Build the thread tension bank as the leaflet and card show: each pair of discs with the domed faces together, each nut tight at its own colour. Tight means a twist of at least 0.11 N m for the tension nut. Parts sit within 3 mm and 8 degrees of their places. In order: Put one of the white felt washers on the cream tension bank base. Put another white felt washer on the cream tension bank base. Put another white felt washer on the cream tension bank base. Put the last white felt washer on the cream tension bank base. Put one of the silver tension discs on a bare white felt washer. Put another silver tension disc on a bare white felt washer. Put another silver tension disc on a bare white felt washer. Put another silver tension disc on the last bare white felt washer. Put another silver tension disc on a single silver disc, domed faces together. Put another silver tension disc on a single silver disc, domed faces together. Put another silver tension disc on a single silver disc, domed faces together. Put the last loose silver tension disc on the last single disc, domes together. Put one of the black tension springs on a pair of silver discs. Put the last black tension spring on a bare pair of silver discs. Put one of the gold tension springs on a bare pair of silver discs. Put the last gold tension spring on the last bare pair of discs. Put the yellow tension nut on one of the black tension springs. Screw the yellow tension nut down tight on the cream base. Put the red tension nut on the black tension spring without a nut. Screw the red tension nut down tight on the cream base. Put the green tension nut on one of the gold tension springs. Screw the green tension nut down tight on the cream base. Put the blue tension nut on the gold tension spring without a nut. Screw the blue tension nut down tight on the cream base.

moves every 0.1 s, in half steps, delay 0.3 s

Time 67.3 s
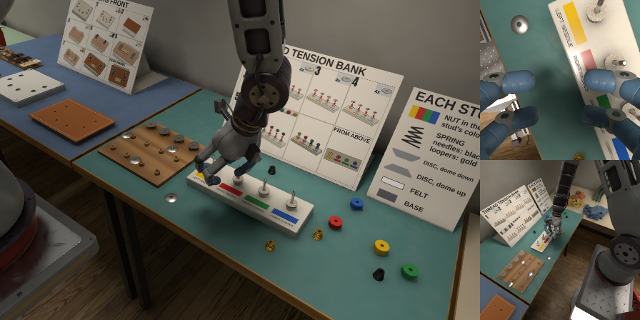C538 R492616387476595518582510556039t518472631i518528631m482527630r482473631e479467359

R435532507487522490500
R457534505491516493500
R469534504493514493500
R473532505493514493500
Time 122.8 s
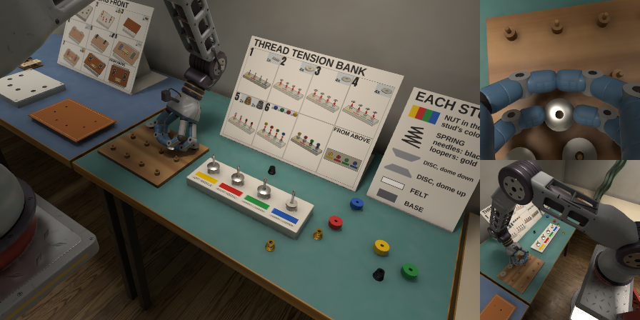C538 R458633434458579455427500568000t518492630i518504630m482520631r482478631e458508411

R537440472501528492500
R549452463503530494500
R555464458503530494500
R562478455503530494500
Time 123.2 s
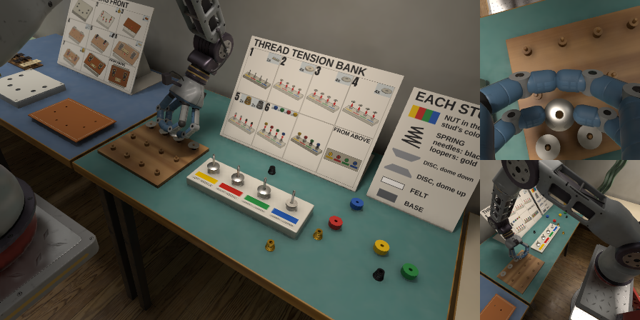C538 R463620431456582463438502578000t518492630i518504630m482520631r482478631e461495403

R564486453503530494500
R566494453503532494500
R566496453502532496500
R566500453502532498500
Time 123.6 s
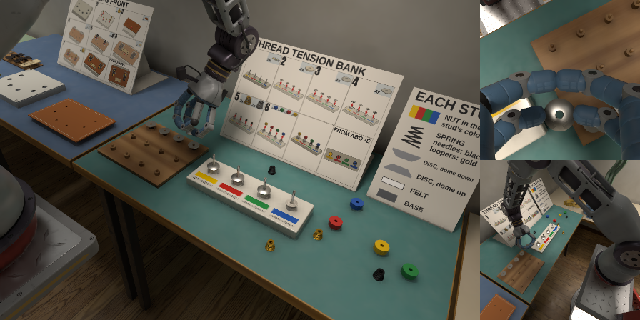C538 R475614422452584475457502590000t518492630i518504630m482520631r482478631e470487392

R564500453504530498500
R566500453504530498500
R568500454502532498500
R568500454502532500500
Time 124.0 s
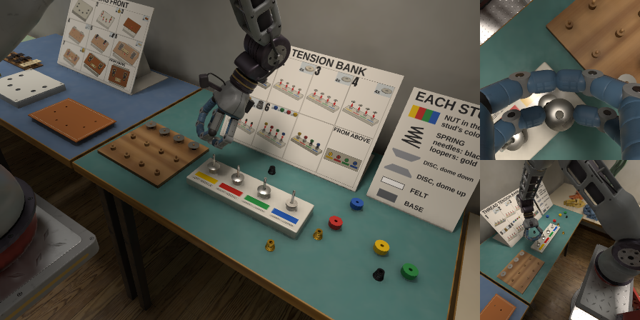C538 R489614412449586489479501598000t518492630i518504630m482520631r482478631e480484382

R566500453502532502500
R568500454502532502500
R568500454504532502500
R568500454504530504500
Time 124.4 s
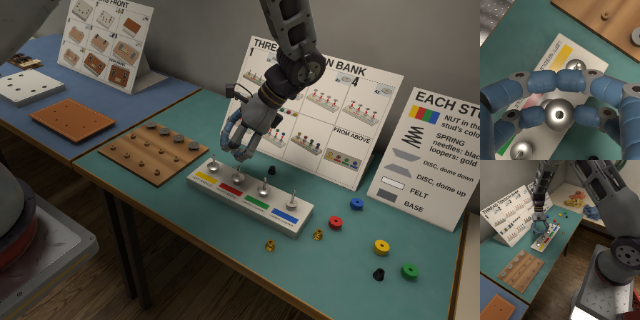C538 R503614403448585502502499600000t518492630i518504630m482520631r482478631e489484371

R568502454502530504500
R568504456501530506500
R566504455501532506500
R557506462501530508500
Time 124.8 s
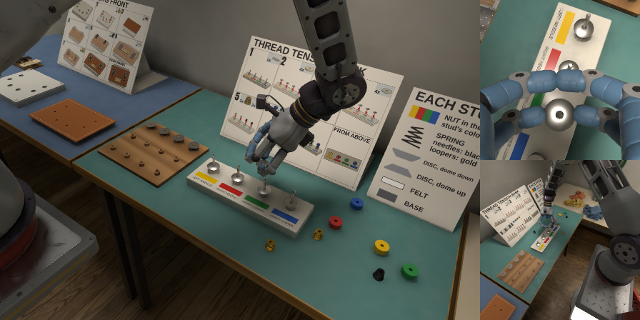C538 R520614393448583517528497596000t518492630i518504630m482520631r482478631e497487359

R544506471501530508500
R532510482501526506500
R519510488501520506500
R509508495500510504500
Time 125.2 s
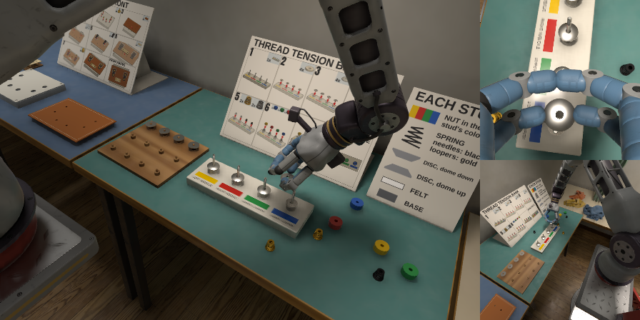C538 R531615386448580530549499587000t518492630i518504630m482520631r482478631e504492350

R502502498
hold
hold
hold
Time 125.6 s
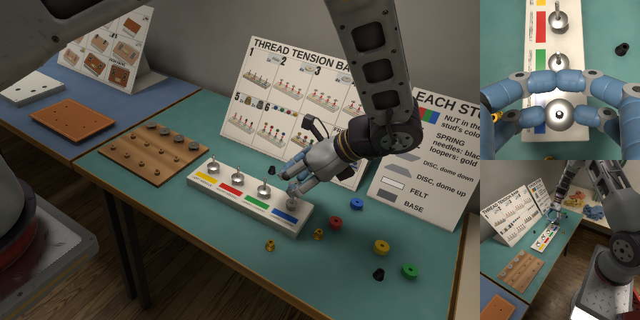C538 R532616385448579533554500584000t518492630i518504630m482520631r482478631e506495347

hold
R500508500
R498516500502500498500
R498518500
R498514498
R502514500
R500512500
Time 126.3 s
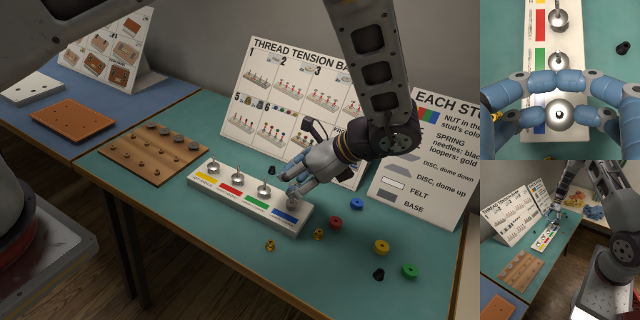C538 R532618385449579534554499584000t518492630i518504630m482520631r482478631e507496347

R500516500
R500520500
R500526500
R500528500
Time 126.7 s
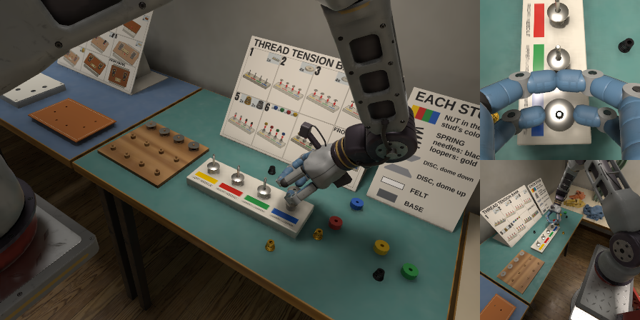C538 R532621385449579534554499584000t518492630i518504630m482520631r482478631e508498348

R502524500
R500520500
R500516500
R500512500i500496497
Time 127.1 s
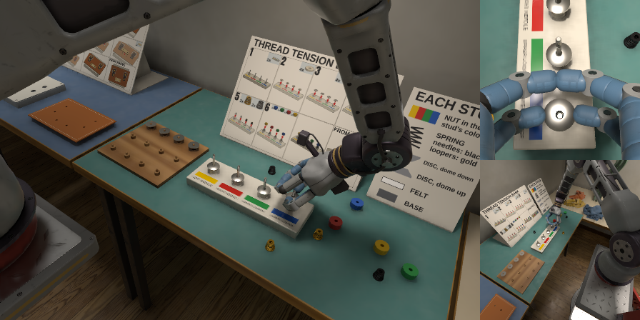C538 R532627385449579534554499584000t518492630i518504630m482520631r482478631e510502348

R500506500t500497500i500502499m500498498r500503498
Rt500488501i500514500m500504499r500498499
Rt500482501i500522501m500507500r500495500
Ri500520501m500508501r500494501
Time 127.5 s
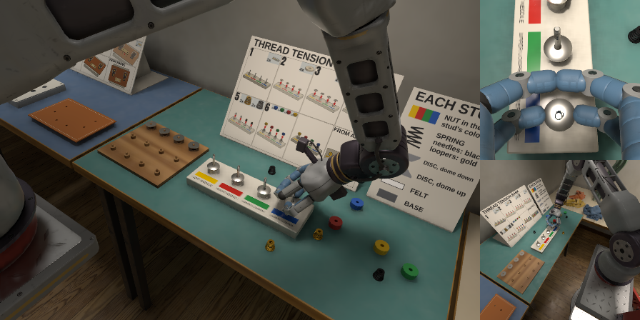C538 R532630385449579534554499584000t518491630i518504630m482520631r482478631e510504348

Rt500492500
Rr500498500
Rm500501500
Ri500501500
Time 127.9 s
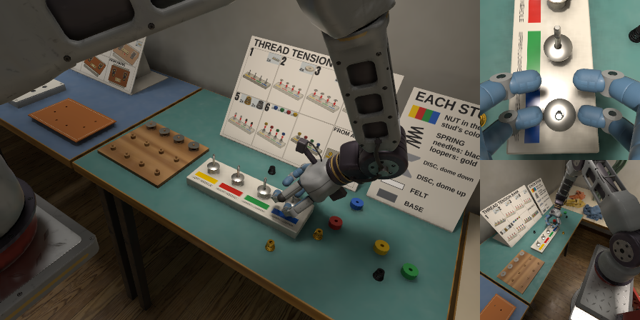C538 R532630385449579534554499584036t518474631i518525631m482527631r482473631e510504348

hold
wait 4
R504486498
R506470497
R500454504
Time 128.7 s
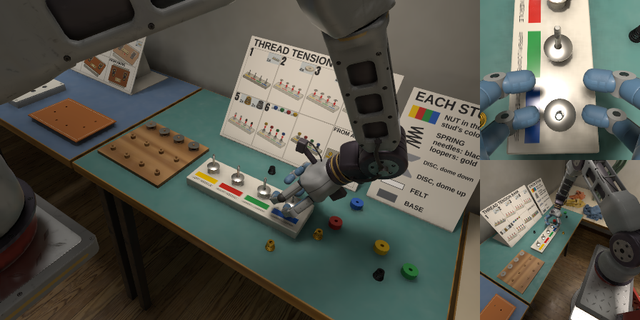C538 R532630385449579534554499584039t518473631i518527631m482528631r482473631e510504348

R488448517
R465454538498500498500
R445466558495500493500
R432480569491500489500
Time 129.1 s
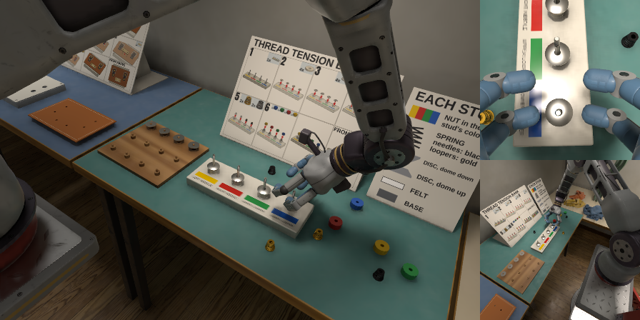C538 R531620387449579534554499584039t518473631i518527631m482528631r482473631e508497348

R429488570491500487500
R429492570489500487500
R429494570490500485500
R429496570490500483500
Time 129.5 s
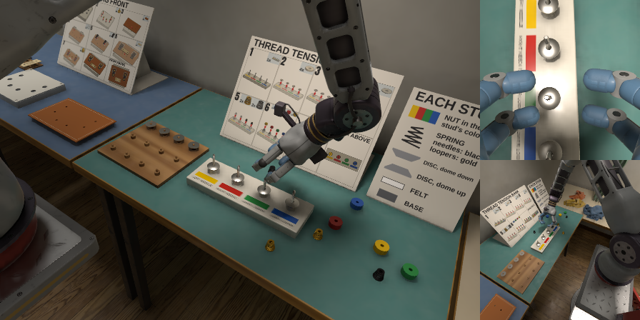C538 R519617399455584530554499584039t518473631i518527631m482528631r482473631e497486358

R430498568488500482500
R430498568488500482500
R429500570488500482500
R427504570486500482500
